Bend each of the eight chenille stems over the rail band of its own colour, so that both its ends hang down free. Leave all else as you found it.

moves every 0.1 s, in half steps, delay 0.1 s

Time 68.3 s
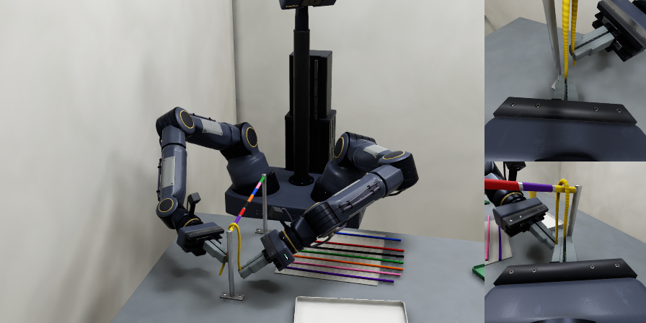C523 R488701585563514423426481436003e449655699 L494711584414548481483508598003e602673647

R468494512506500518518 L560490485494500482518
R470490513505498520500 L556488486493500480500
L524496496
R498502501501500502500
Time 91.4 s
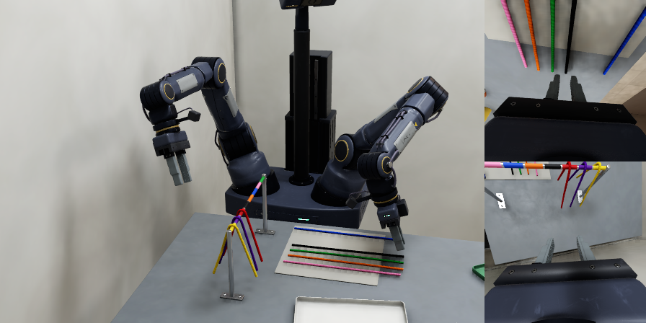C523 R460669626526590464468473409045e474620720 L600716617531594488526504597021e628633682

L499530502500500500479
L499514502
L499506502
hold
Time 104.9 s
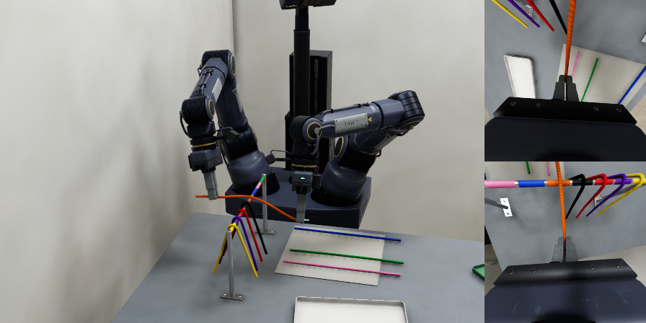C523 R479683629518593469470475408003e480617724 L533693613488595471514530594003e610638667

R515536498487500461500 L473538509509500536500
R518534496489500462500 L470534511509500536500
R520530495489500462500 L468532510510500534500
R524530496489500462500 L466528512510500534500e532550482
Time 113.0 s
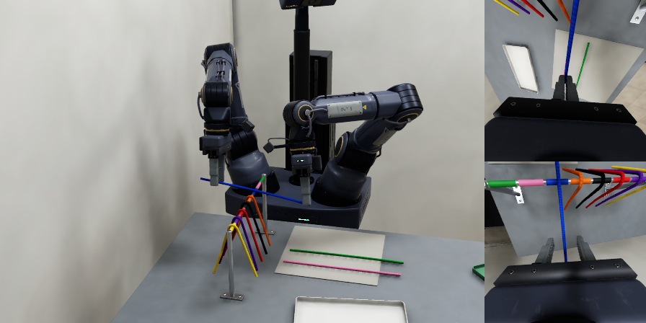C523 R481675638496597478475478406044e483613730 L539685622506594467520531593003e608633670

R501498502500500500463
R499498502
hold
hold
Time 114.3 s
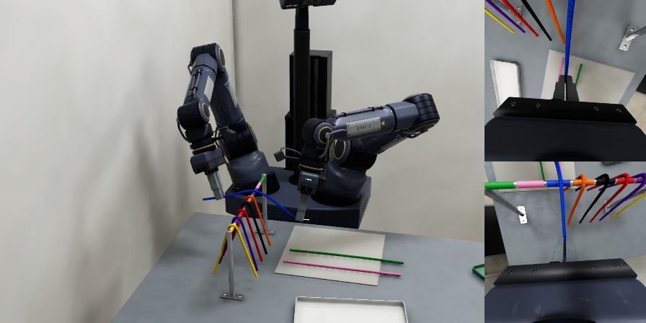C523 R483687638531589467467478408003e472614733 L533697624474593476510528596003e621641669

R520530495487500461500 L468532510510500534500e531546485
R524530496487500461500 L466530512510500534500e529548485
R526526495489500462500 L464526511510500534500e526552482
R528522495489500462500 L463522513508500533500e524554481
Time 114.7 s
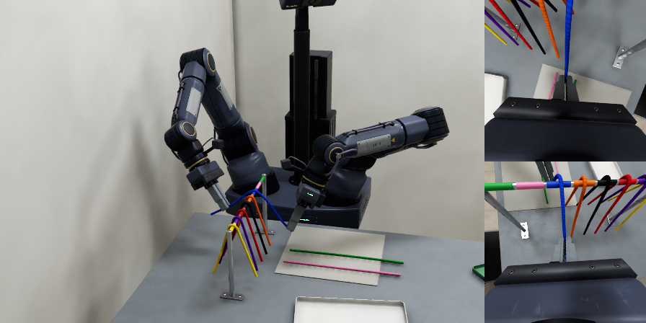C523 R487694637554574461461480410003e464618731 L527705625452586482504522597003e627650666

R531522494490498460500 L461520513508500533500
R531518494487500461500 L461518513510500534500
R531514494487500461500 L457514513509500536500
R533510494487500461500 L459510514509500536500
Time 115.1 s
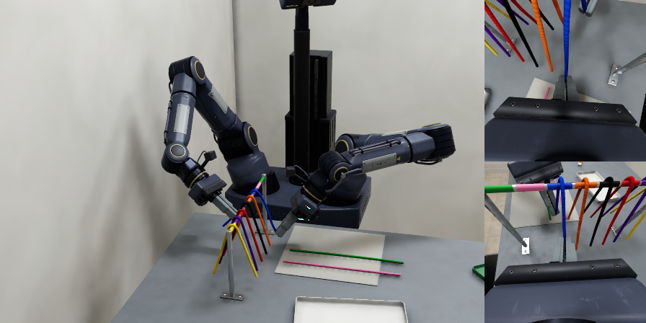C523 R493699635572554456457485411003e456624726 L519709628433574488500516599003e631661662

R535508493490500460500 L459506514508500533500
R535506493490500460500 L459504514510500534500e505574483
R533504492489500462500 L457500513510500534500e499582481
R527500493490500468500 L468498510507500529500
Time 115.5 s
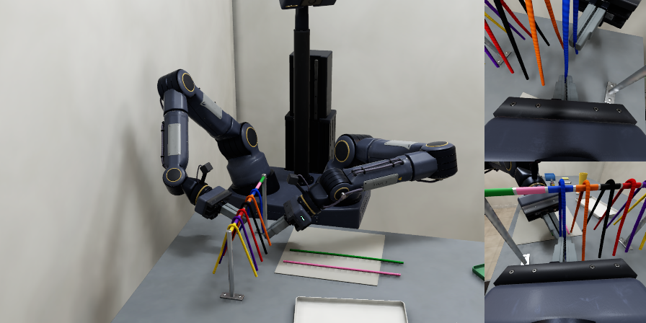C523 R500701633583528452453491412003e448633720 L510711630417556492496509600003e633674659

R499496502496500493500 L515494498500500506500
R470494513504500518518 L562494485494500482518
R470492513505500520500 L559492487494500478500
R486498505504500509500
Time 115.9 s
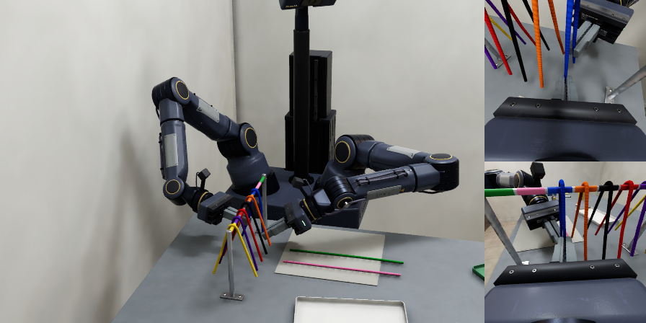C523 R501701633585521452452491412003e446635719 L512711630414551493496507600003e636679660

hold
hold
hold
hold
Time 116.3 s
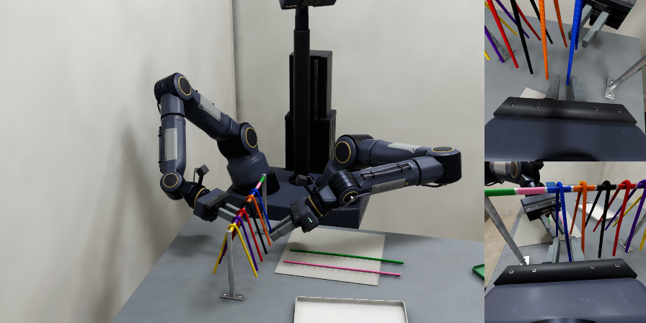C523 R499700633584525452453491412021e447634720 L515710629417555492496508600021e637676661

hold
hold
R497498505499500502500 L506496502499500498500
R480492513504500509500 L531490500498502485500e506480510
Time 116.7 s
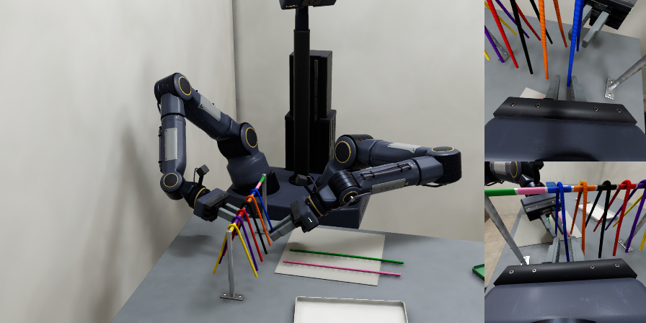C523 R499700633584525452453491412021e447634720 L515710629417555492496508600021e637676661

R463484523506500518500 L556480498498504470500e509456519
R455478527506500522500 L570476494497504464500e505442522
R456480526508500525500 L570478487498502462500e497440520
R464482517508500525500 L566482478498502462500
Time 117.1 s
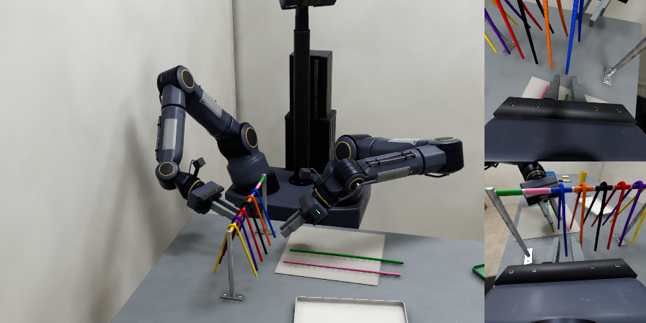C523 R493698637581535453454489412021e449628726 L525707628427568493500511599021e639668665

R471482515507500527500 L565482474498502460500
R478484513508500525500 L564484471500502463500
R478484511510500525524 L563486467498502462500e473462499
R481484509510500525500 L566488464498502462500e470470494
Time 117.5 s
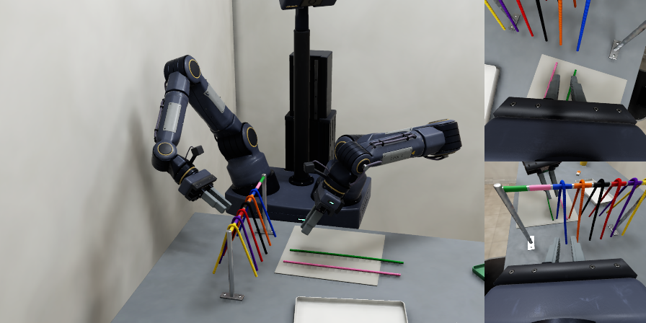C523 R486695640573552455456486411021e454622732 L539704622448585492504511599021e636657668

R483482510508500525500 L570490463498504460500e470472494
R482478512508500525500 L574494462498504460500e472478495
R482474514507500527500 L579496461496504462500e474480495
R479468517507500527500 L585500461496506462500e478484496
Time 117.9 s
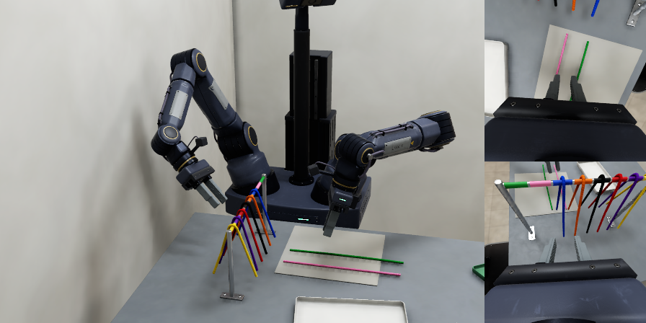C523 R482691642562567459459484410044e459618736 L553702614473596492510511599021e631651667

R476462520508498525500 L589502460496506462500e481490495
R472454526508498525500 L592506458498506462500e483496493
R471448530508498525500 L593510461498508462500e488498493
R468444533507498527500 L593518461496508462500e490502491
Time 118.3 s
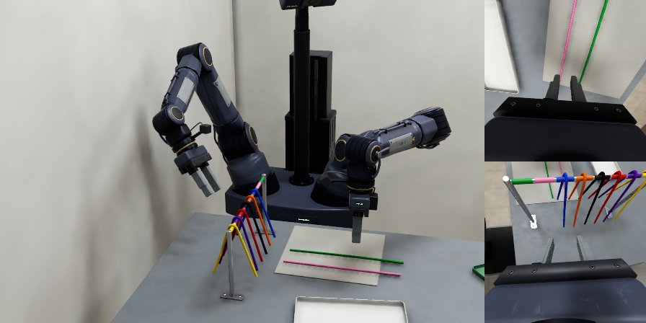C523 R477684646549579464463482409045e463615741 L571703605498600490516510598021e627649667

R469446531508498525500 L586528463496508462500e490508489
R468446529508498525500 L577544467497508464500
R471452525506498522500 L561552475498506468500
R481468518504500516500 L535538486497504479500
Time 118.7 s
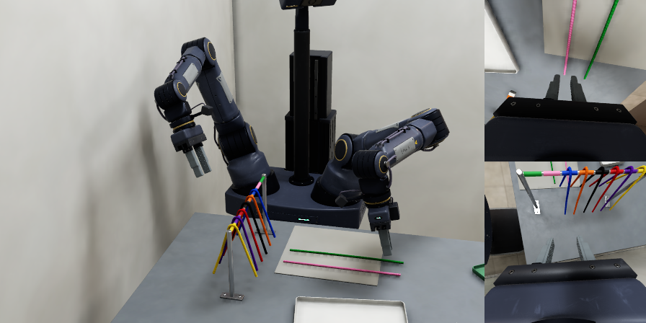C523 R471672652534589469467480408045e466613747 L589709597524596488524506597021e625650665

L509512496
hold
L499498502
hold
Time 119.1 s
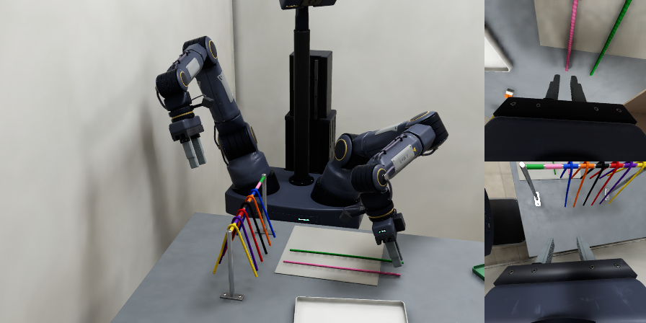C523 R468669654528591471468480407045e466612748 L593714595533594486526505596021e624651663

hold
L499522502
L499542502
L499544502
L499528502500500500479e505520491
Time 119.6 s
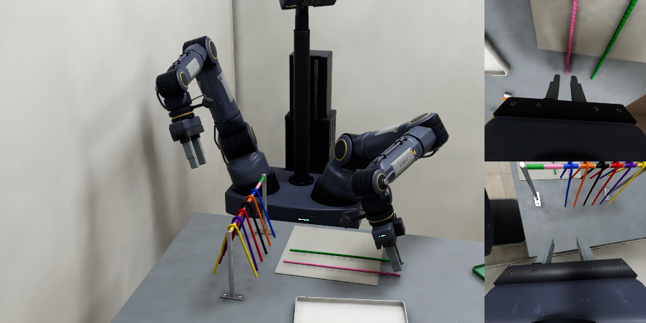C523 R468669654528591471468480407045e466612748 L593718595533594486527505596021e625653663

L499514502
L499506502
hold
hold
